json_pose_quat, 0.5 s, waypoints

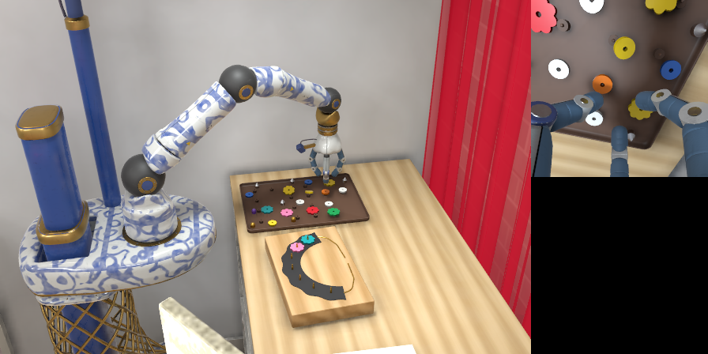R 587 214 903, 0 1 -100, 23 97 1, 38, tips 0 -27 146, 23 13 146, -23 13 146. Base. Camera 245 -1366 1871, 8 85 -52, 99 -12 -4
{"arm": {"position": [0.587, 0.214, 0.903], "rotation": [0.002, -0.118, -0.993, -0.003], "gripper": 0.038, "thumb": [0.000, -0.027, 0.146], "index": [0.023, 0.013, 0.146], "middle": [-0.023, 0.013, 0.146]}, "base": [0.000, 0.000, 0.000]}

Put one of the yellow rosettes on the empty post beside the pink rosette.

{"arm": {"position": [0.605, 0.253, 0.892], "rotation": [0.000, -0.112, -0.994, -0.007], "thumb": [0.000, -0.027, 0.147], "index": [0.023, 0.014, 0.146], "middle": [-0.024, 0.014, 0.147]}}
